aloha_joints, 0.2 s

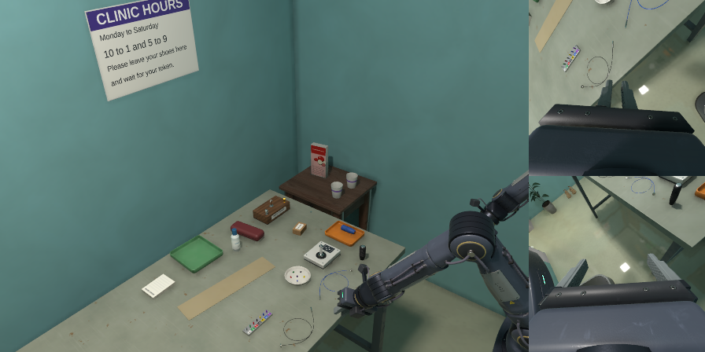R joints -10 27 -15 123 67 38 57, 418 -64 954, 22 72 -65, 89 -42 -16, 110. L joints 15 26 -18 107 47 5 59, 514 433 912, 57 12 -81, -51 -72 -47, 16. Torso joints 520. Base. Camera -157 1170 1994, 70 -50 -50, -61 -79 -7
[0.262, 0.462, -0.316, 1.876, 0.819, 0.084, 1.023, 0.14, -0.180, 0.463, -0.264, 2.153, 1.168, 0.662, 0.995, 1.00, 0.520, 0.000, 0.000, 0.000]

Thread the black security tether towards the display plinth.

[-0.017, 0.590, -0.579, 1.819, 0.849, 0.054, 1.163, 0.14, -0.178, 0.465, -0.264, 2.153, 1.168, 0.663, 0.992, 1.00, 0.520, 0.000, 0.000, 0.000]
